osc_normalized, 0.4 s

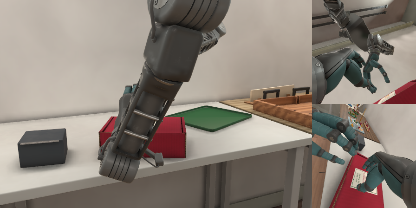R 61 82 925, 0 0 -100, 99 -15 0, 56, tips 15 11 124, 21 82 126, 4 83 126, -13 83 121. L 65 163 967, 1 -99 -16, 5 16 -99, 50, tips 15 -14 124, 21 -79 126, 4 -79 125, -13 -80 122. Base. Camera -40 908 1145, 8 -97 -22, -100 -8 -1

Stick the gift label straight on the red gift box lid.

[-0.249, -0.045, 0.353, 0.000, 0.000, 0.000, -0.26, 0.000, 0.000, 0.000, 0.000, 0.000, 0.000, 0.000, 0.000, 0.000, 0.000, 0.000, 0.000, 0.000, 0.000, 0.000, 0.000, 0.000, 0.000, -0.04, 0.000, 0.000, 0.000, 0.000, 0.000, 0.000, 0.000, 0.000, 0.000, 0.000, 0.000, 0.000, 0.000, 0.000, 0.000]
